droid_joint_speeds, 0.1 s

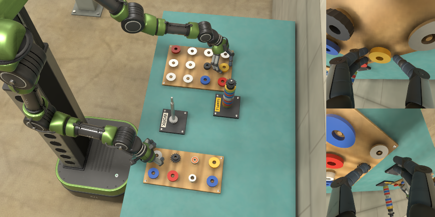R joints 5 -17 106 -6 -48 -126, 454 -203 56, 25 41 -88, -70 70 13, 56, tips 0 -37 145, 12 36 146, -12 36 146. L joints 14 29 44 3 -29 -139, 707 307 21, 28 -41 -87, 71 70 -10, 56, tips 0 37 146, 12 -36 146, -12 -36 146. Torso joints 764. Base. Camera 672 -815 1604, -13 47 -87, 99 16 -6

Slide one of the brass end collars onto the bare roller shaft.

[0.00, 0.00, 0.00, 0.00, 0.00, 0.00, 0.55, 0.000, 0.000, 0.000, 0.000, 0.000, 0.000, 0.000, 0.000, 0.000, 0.00, 0.00, 0.00, 0.00, 0.00, 0.00, 0.57, 0.000, -0.021, 0.006, 0.000, 0.022, 0.000, 0.000, 0.022, 0.000, 0.000, 0.000, 0.000, 0.00]
